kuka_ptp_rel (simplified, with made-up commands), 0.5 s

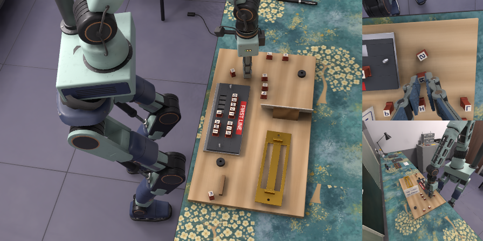R joints -13 34 -15 120 20 27 -15, 445 0 53, 1 1 -100, 5 100 1, 13. Torso joints 324. Camera 319 -952 1270, -6 54 -84, 99 -5 -11

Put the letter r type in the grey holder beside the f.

PTP_REL {A1 -0.69, A2 -6.63, A3 -2.57, A4 2.07, A5 -3.82, A6 4.23, A7 -6.59}
GRIP(9.4)
